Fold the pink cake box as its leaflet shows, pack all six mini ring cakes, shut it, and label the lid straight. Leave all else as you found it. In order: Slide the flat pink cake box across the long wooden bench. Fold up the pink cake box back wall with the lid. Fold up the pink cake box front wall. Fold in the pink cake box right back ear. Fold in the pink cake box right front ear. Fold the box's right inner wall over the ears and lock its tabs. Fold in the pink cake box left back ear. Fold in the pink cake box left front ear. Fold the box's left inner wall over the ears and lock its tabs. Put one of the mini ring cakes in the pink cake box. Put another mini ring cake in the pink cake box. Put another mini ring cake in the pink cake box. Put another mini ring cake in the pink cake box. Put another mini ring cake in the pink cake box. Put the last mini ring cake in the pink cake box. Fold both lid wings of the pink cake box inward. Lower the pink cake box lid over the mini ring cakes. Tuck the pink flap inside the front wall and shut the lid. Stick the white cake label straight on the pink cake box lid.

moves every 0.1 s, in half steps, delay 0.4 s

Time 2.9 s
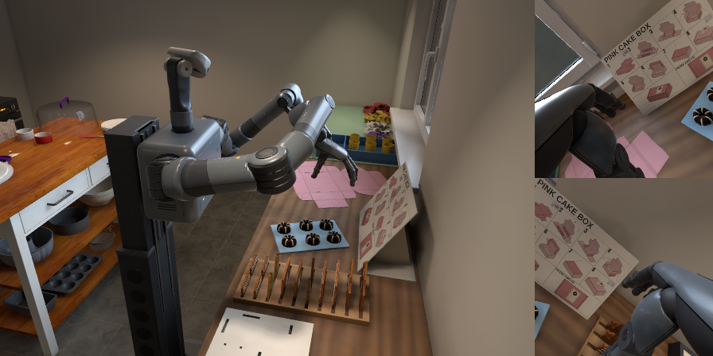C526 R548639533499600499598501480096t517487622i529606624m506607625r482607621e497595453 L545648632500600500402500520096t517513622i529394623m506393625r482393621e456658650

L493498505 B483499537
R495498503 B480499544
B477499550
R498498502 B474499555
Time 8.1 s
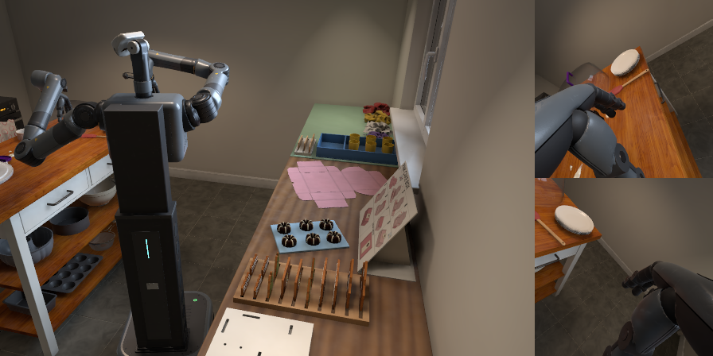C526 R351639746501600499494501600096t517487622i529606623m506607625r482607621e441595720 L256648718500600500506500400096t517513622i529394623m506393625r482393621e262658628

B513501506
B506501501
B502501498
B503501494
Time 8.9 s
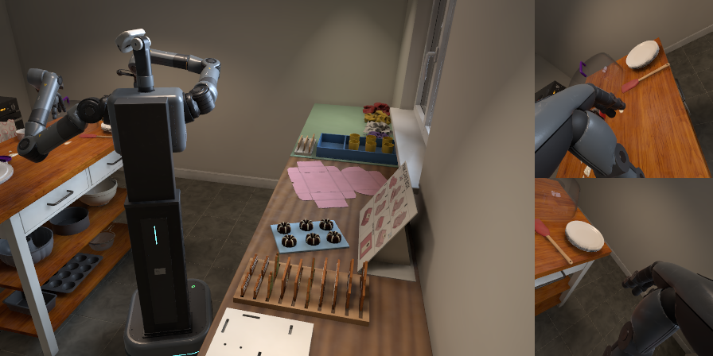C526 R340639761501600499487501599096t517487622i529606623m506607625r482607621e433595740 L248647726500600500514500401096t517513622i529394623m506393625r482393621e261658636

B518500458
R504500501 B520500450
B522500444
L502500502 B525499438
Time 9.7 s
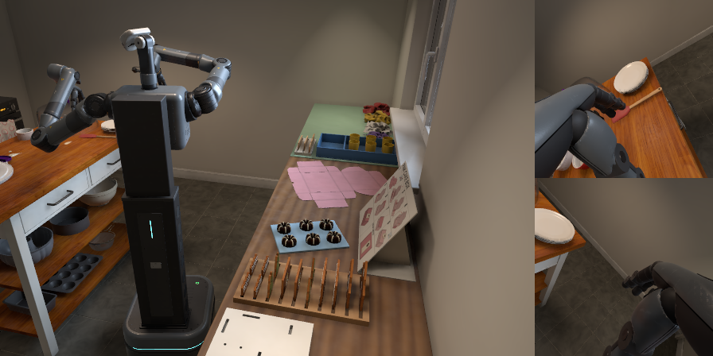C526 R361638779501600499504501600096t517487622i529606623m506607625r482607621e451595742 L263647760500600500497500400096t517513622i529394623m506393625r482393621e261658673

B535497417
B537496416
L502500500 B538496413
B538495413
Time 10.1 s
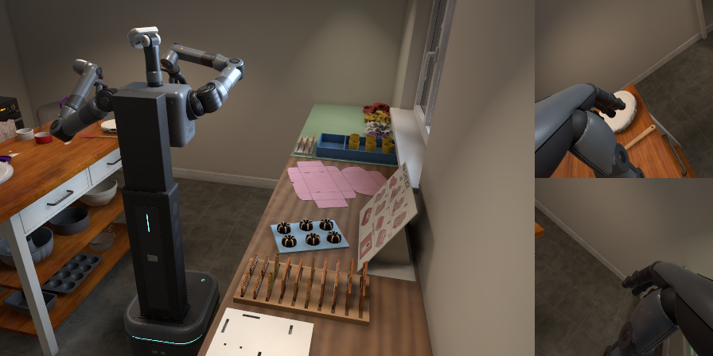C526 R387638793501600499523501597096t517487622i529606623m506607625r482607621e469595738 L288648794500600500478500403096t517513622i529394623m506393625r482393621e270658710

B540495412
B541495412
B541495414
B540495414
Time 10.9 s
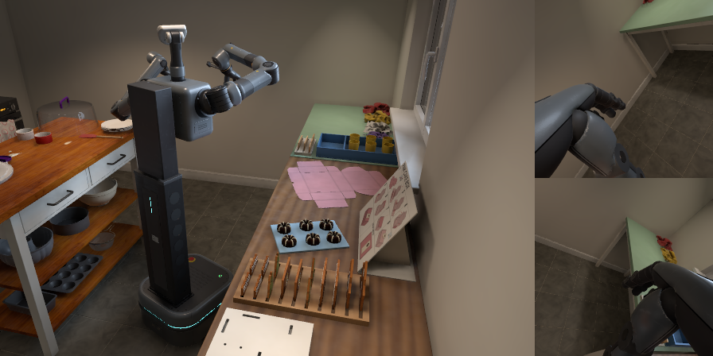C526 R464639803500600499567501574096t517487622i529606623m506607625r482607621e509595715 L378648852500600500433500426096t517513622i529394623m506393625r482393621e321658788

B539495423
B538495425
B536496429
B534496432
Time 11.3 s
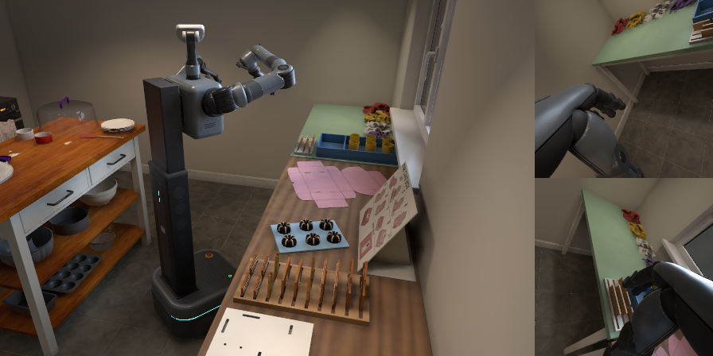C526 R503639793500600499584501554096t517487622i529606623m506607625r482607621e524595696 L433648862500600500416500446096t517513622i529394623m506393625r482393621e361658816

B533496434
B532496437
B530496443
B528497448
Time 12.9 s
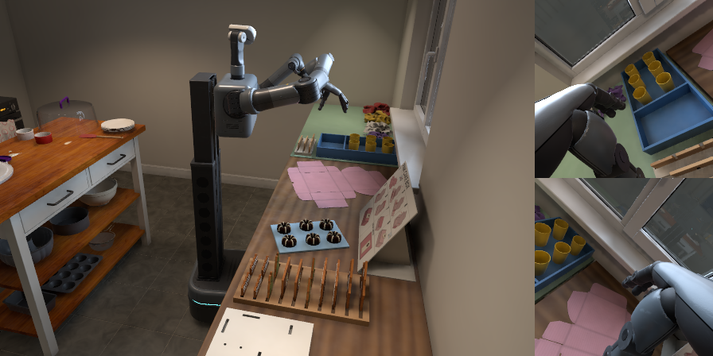C526 R581639725499600500599501489096t517487622i529606623m506607625r482607621e537596640 L570648824500600500401500510096t517513622i529394623m506393625r482393621e479658833

hold
hold
hold
hold
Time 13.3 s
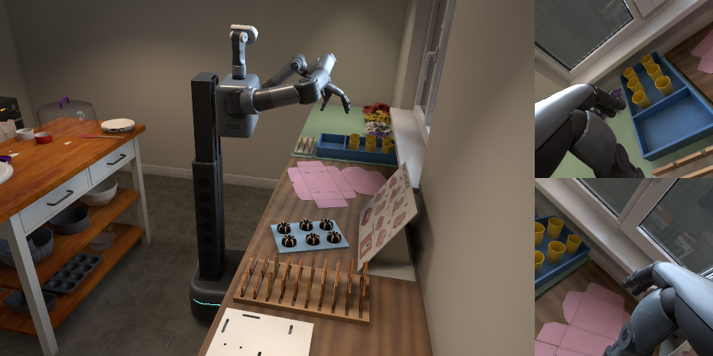C526 R582639724499600499599501488096t517487622i529606623m506607625r482607621e537595640 L571648823500600500401500511096t517513622i529394623m506393625r482393621e480658833

hold
hold
B500500500
R497502503502500502500
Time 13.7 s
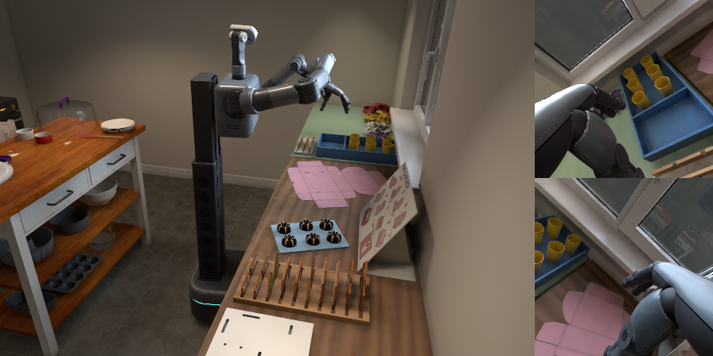C526 R582639724499600499599501488096t517487622i529606623m506607625r482607621e537595639 L571648822500600500401500512096t517513622i529394623m506393625r482393621e481658832

R492508508507498506500
R486514519514498509500e501510494
R478518528521498515500e501514494
R467520538528496520500e502522490
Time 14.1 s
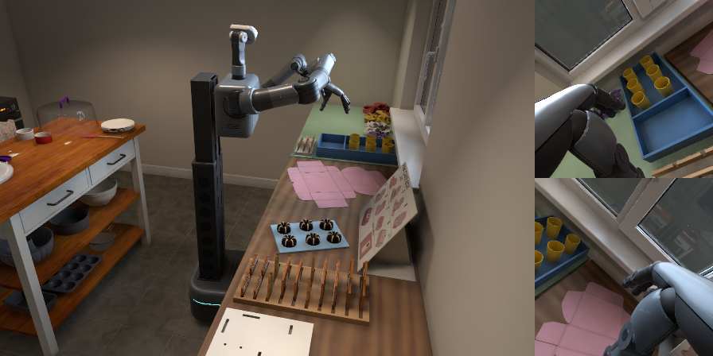C526 R581639724499600500599501488096t517487622i529606623m506607625r482607621e537596639 L571647822500600500401500512096t517513622i529394623m506393625r482393621e481658832

R459518546537496527500e503530488
R453514555544500532500e503534488
R448506560551502540500e501538486
R445492566558506545500e500546482
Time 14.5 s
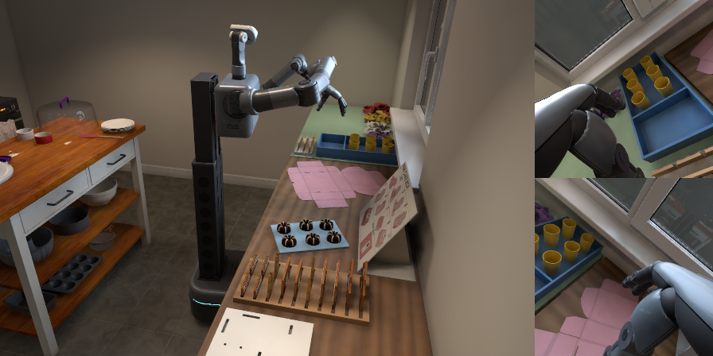C526 R576642731487598515599514491096t517487622i529606623m506607625r482607621e538599638 L571648822500600500401500512096t517513622i529394623m506393625r482393621e481658832

R447474566565512551500e498548481
R453456564569516558500e495554476
R468436552572522565500e494560480
R489418541576530574500e490566479
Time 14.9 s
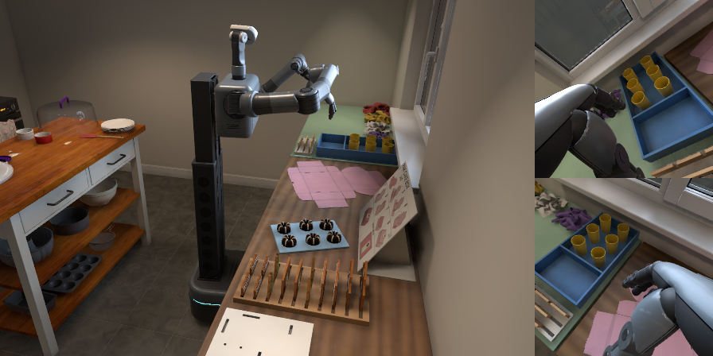C526 R564643745462578549590544500096t517487622i529606623m506607625r482607621e538607635 L571647822500600500401500512096t517513622i529394623m506393625r482393621e481658833

R517406524577536580500e486566479
R551404501577542588500e481568475
R587414476576548594500e476572476
R620438446574552600500e472572478
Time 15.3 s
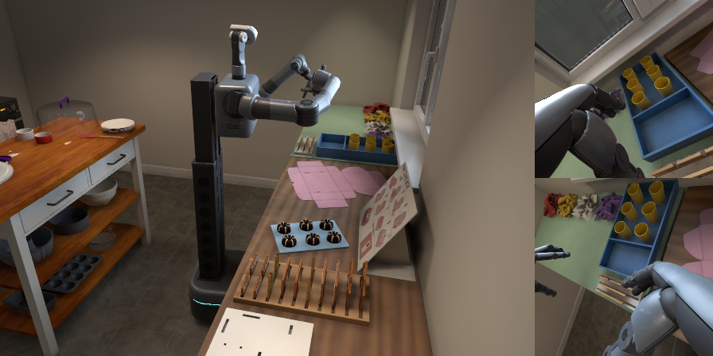C526 R556627759449519584561577519096t517487622i529606623m506607625r482607621e537619631 L571647822500600500401500512096t517513622i529394623m506393625r482393621e481658832

R645474419571556606500e466574478
R658520395566560611500e462574479
R658570377563560616500e457572480
R645612368557560615500
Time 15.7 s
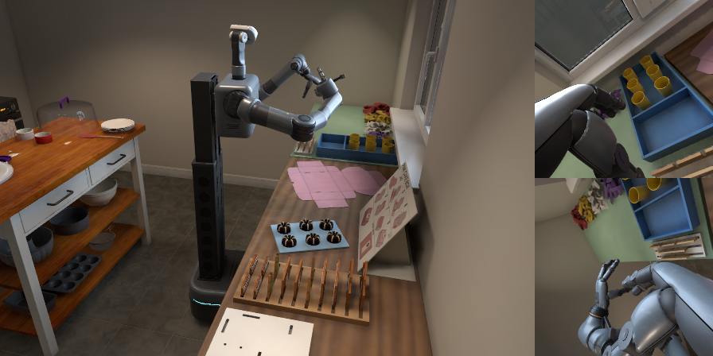C526 R575606755495447585513584553096t517487622i529606623m506607625r482607621e532634626 L571647822500600500401500512096t517513622i529394623m506393625r482393621e481658833

R613616377548556600500e463552490
R574582406535548581500e478536499
R537544441521536562500e494518507
R512530466511524554500e500510508
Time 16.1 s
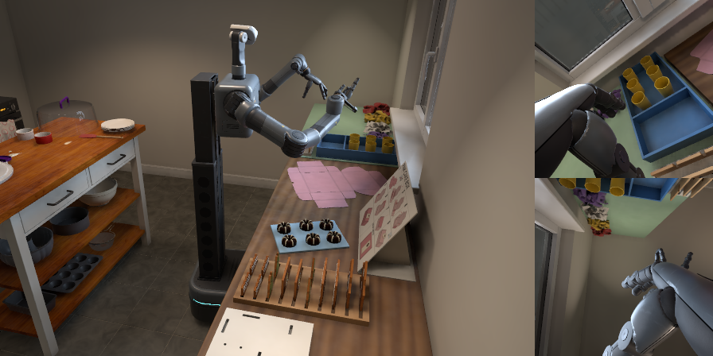C526 R612619729575450542485549586096t517487622i529606623m506607625r482607621e524648622 L571648822500600500401500512096t517513622i529394623m506393625r482393621e481658832

R498540473505516554500e500508508
R493572456506516567500e495512503
R496612417513526581500e483518494
R488642387519534592500e472524488
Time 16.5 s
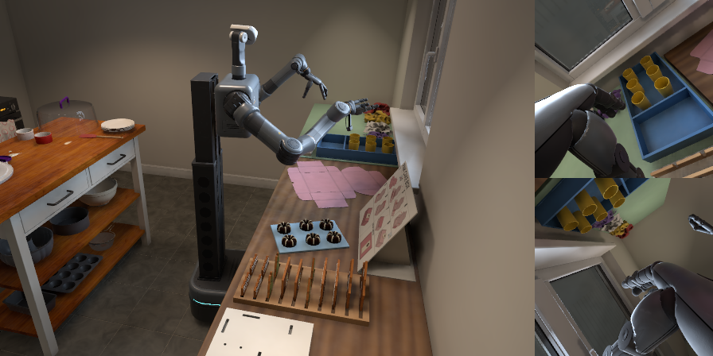C526 R624633713599491511492527596096t517487622i529606623m506607625r482607621e521653622 L571648822500600500401500512096t517513622i529394623m506393625r482393621e481658832

R468646383521536593500e467526485
R447632396520532588500e467524485
R434610416519526580500e470520487
R427588433517522571500e472516488
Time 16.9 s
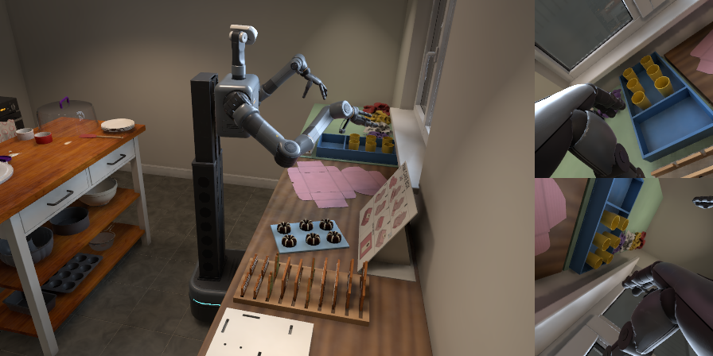C526 R622658696588547496497515599096t517487622i529606623m506607625r482607621e517657621 L571647822500600500401500512096t517513622i529394623m506393625r482393621e481658832

R426570445515518565500e473514490
R432552455513514554500e479510491
R440538464511510545500e481510492
R451526473508508537500e487508495
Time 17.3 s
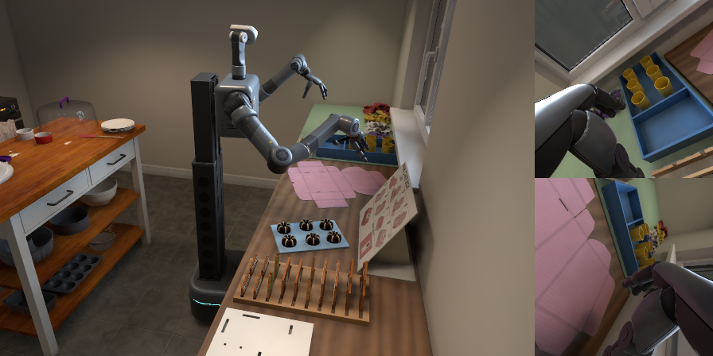C526 R609682678549587492510504599096t517487622i529606623m506607625r482607621e511661618 L571647822500600500401500512096t517513622i529394623m506393625r482393621e481658832

R463516482506506528500
R474510488504504517500
R487504493502502509500
hold
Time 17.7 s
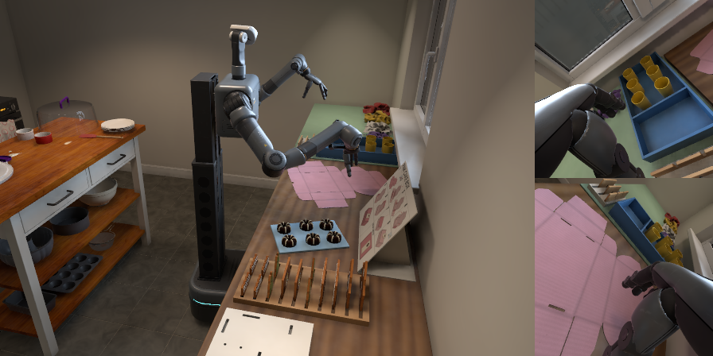C526 R592694668509600498519500598096t517487622i529606623m506607625r482607621e505664616 L571648822500600500401500512096t517513622i529394623m506393625r482393621e481658833

R500500500
hold
hold
hold
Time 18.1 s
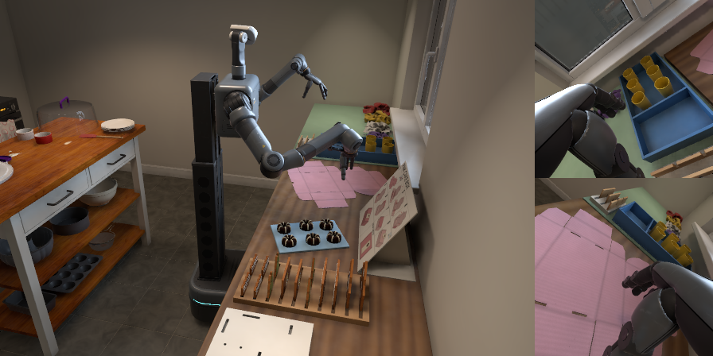C526 R588695666500600500521500598096t517487622i529606623m506607625r482607621e504664615 L571647822500600500401500512096t517513622i529394623m506393625r482393621e481658833

L500506498
L505518495500498502500
L510532490501496504500e502510492
L514546485503494507500e503516488
L515560477503492507500e501522486
L515572467503492507500e502526482
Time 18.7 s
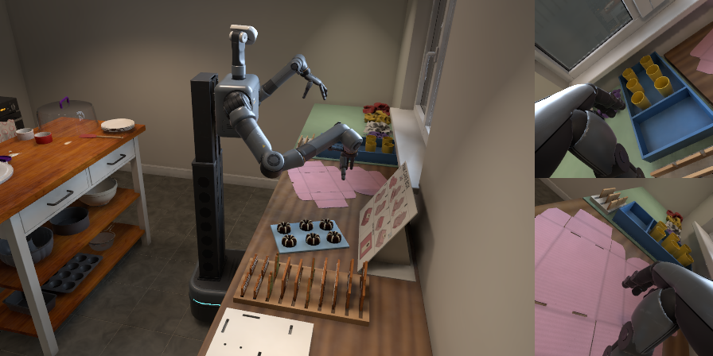C526 R588695666500600500521500598096t517487622i529606623m506607625r482607621e504664615 L572649822500600500401500511096t517513622i529394623m506393625r482393621e481659832

L516580456504492509500e501530478
L514586446505494507500e502532474
L510592435505496505500e498536471
L507592422505498503500e499536469
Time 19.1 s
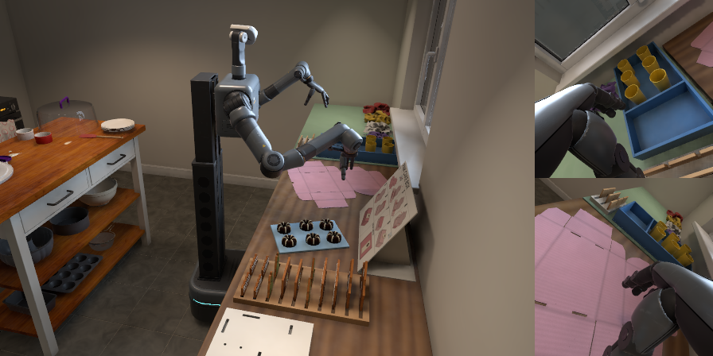C526 R588695666500600500521500598096t517487622i529606623m506607625r482607621e504664615 L575660818495600501400495506096t517513622i529394623m506393625r482393621e481662830

L502588406506500501500e497536465
L494580394504502499500e496536460
L486572384503506497500e495536458
L480562377501508494500e495534458
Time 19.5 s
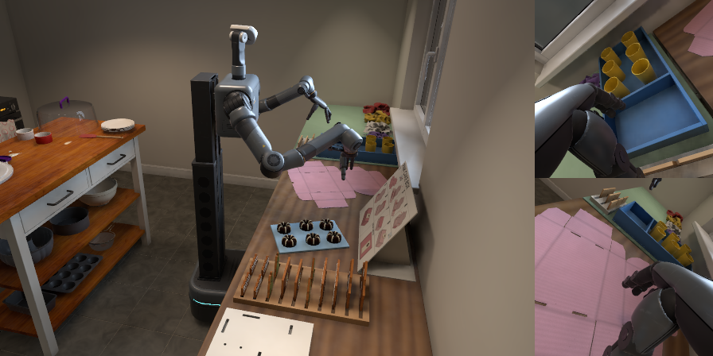C526 R588695666500600500521500598096t517487622i529606623m506607625r482607621e504664615 L577682803489599505401489502096t517513622i529394623m506393625r482393621e481671823

L475550370500510492500e495532458
L469536368498512489500e493528458
R500500500 L463522369495512487500e490526459
L459510377493512486500
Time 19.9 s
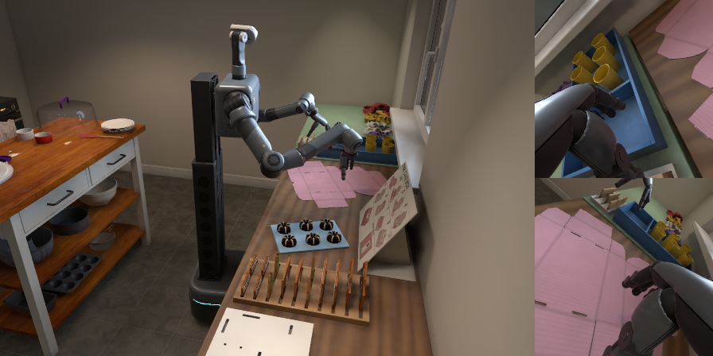C526 R588695666500600500521500598096t517487622i529606623m506607625r482607621e504664615 L575698778491599509401491505096t517513622i529394623m506393625r482393621e481678814

L457498386491512486500
L459492397490512488500
L462488412490512490500
L465486427492510490500
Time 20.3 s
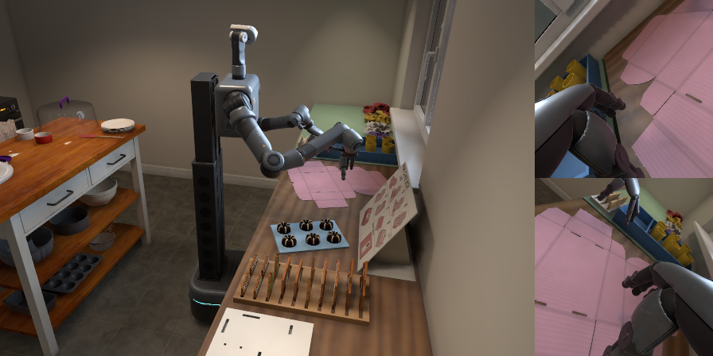C526 R588695666500600500521500598096t517487622i529606623m506607625r482607621e504664615 L568704749501600507401500514096t517513622i529394623m506393625r482393621e479684805

L472486443492508492500
L480488461493506494500
L488494481
L495498493
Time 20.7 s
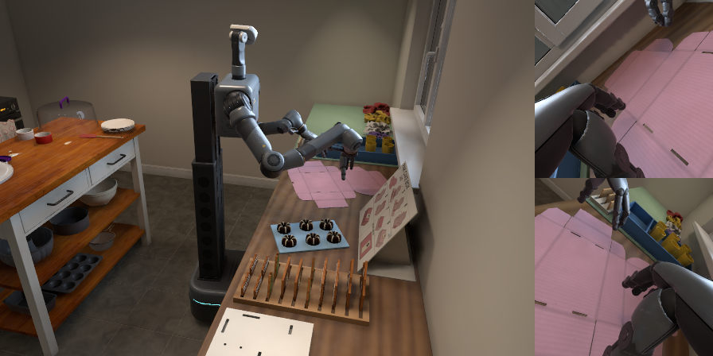C526 R588695666500600500521500598096t517487622i529606623m506607625r482607621e504664615 L560701729511599500403511522096t517513622i529394623m506393625r482393621e478687799

hold
hold
hold
Rt505503501i500502499
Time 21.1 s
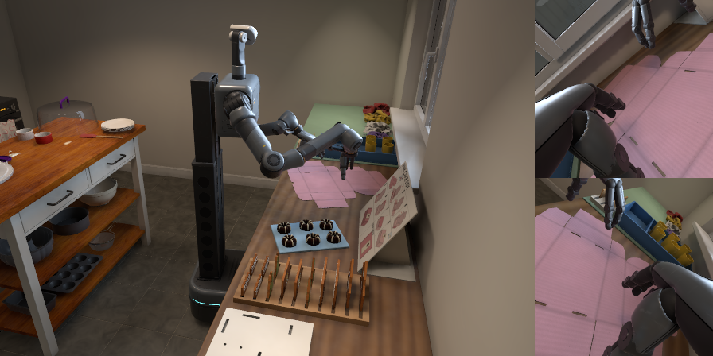C526 R588695666500600500521500598096t517487622i529606623m506607625r482607621e504664615 L558700723514599497404514524096t517513622i529394623m506393625r482393621e477688797

Rt534523502i501509496m500508499r500503499
Rt557554490i503525485m500520496r499512495
Rt555581470i504534476m500538484r498524488
Rt519591454i503529477m500536480r497527484
Rt489569460i502517484m500520486r497525482
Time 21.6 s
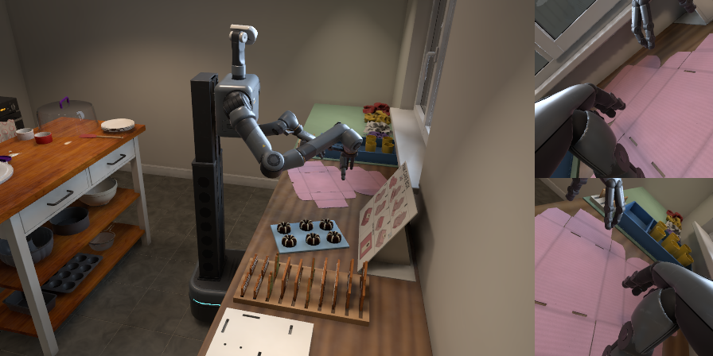C526 R588695666500600500521500598096t526492624i529607623m506608625r482607621e504664615 L558700723513599497404514524096t517513622i529394623m506393625r482393621e477688797

Rm500509491
Rt485514493i500503496m500505495r499508492
Rt491506498
Lt505497501i500498499
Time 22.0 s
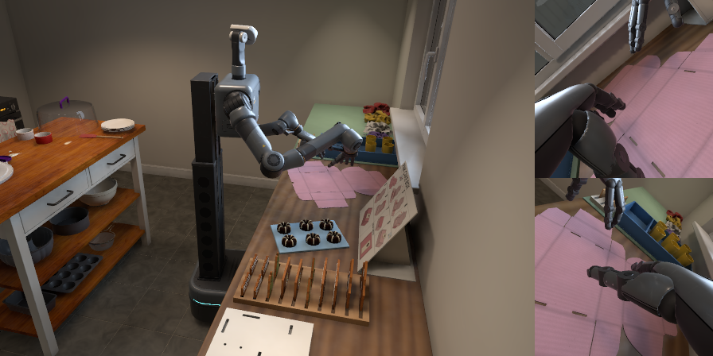C526 R588695666500600500521500598040t576588582i533640601m506648607r479636605e504664615 L558700723513599497404514524096t517513622i529394623m506393625r482393621e477688797

Rm500501499 Lt534477502i501491496m500492499r500497499
Rt499501499m500502498 Lt557446490i503475485m500480496r499488495
Rt499501500 Lt555420470i504466476m500465486r498476488
Lt519409454i503471477m500468483r497473484
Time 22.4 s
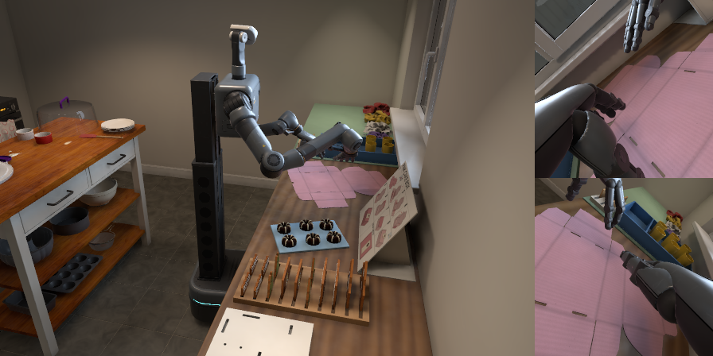C526 R588695666500600500521500598028t560602574i533640600m506653602r478644597e504664615 L558700723513599497404514524096t518512622i529394623m506393625r482393621e477688797

Rt499500500 Lt489431460i502484484m500479486r497476482
Rt497501500 Lm500490491r498485487
Rt496502500 Li500498497m500493493r499492492
Rt495502500 Lt491494498i500498498m500494495
